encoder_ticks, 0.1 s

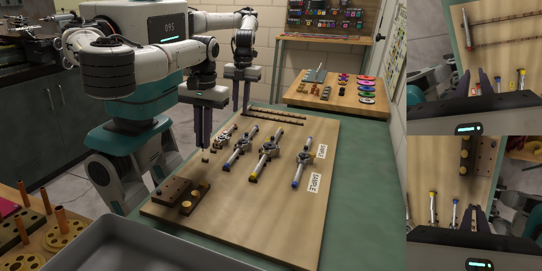R joints 90 40 -93 129 -92 89 -2, 325 -129 92, 0 -1 -100, -100 -1 0, 12. L joints 91 61 -99 136 -96 84 -13, 310 218 70, 0 -1 -100, 100 2 0, 26. Torso joints 359. Base. Camera 656 -789 483, -40 80 -45, 89 45 0
3070,2505,994,3516,1004,3055,2026,12,3082,2743,919,3600,959,2999,1898,26,359,0,0,2048

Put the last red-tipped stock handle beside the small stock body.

3061,2358,1005,3450,1002,3057,2106,6,3081,2840,919,3605,958,3005,1805,26,359,0,0,2048
